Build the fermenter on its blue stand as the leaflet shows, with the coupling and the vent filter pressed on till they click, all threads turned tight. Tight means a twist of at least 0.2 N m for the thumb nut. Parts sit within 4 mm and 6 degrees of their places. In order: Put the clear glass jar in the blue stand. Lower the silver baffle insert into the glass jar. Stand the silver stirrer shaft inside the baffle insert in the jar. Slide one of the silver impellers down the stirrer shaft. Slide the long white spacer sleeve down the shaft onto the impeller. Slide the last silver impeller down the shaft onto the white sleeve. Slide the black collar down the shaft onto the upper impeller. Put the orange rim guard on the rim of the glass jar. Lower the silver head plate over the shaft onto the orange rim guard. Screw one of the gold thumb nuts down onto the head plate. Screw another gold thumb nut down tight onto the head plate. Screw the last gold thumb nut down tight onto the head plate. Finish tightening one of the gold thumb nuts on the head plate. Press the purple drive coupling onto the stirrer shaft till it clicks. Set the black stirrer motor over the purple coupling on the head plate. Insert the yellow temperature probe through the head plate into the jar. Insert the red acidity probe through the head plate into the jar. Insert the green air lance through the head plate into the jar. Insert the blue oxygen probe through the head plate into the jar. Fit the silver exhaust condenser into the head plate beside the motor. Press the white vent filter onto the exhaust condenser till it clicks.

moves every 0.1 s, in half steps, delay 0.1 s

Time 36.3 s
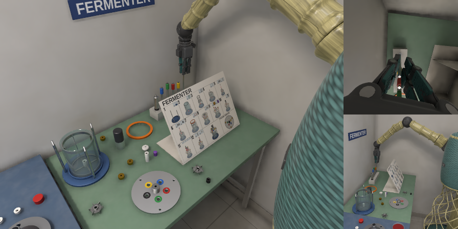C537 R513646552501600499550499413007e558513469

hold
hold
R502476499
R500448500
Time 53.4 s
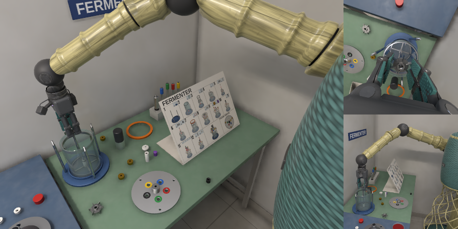C537 R398639418501600499435501576044e505528426

R500518500e497514504
R501542502e494530505
R504566504e491540504
R507582505e485548501
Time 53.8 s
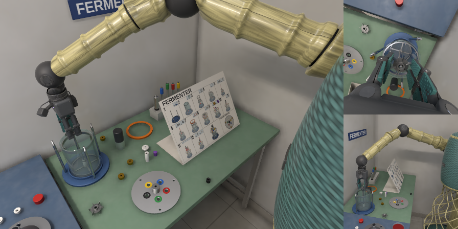C537 R398641418501600500435501576044e505530427

R506584504e487548500
R506580504e490548503
R504562503502500499500e491538500
R503540501
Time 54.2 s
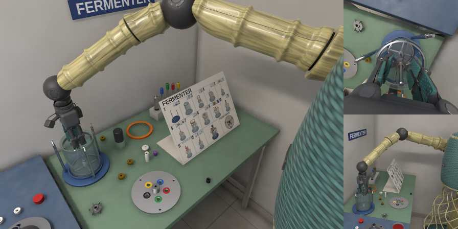C537 R399656419501600499435501576044e503538427

R502518499
hold
hold
R500500500
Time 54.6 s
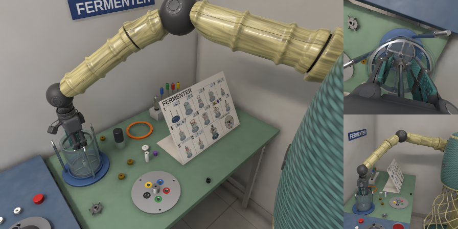C537 R399661419501600500435501576044e502542427

hold
hold
R500500500500500500510
hold
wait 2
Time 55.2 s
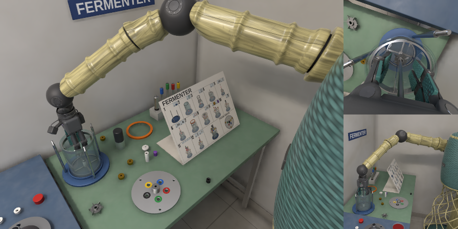C537 R399661419501600500435501576054e502542427

R501488497
R502468499
R503440501
R504412500500502500500
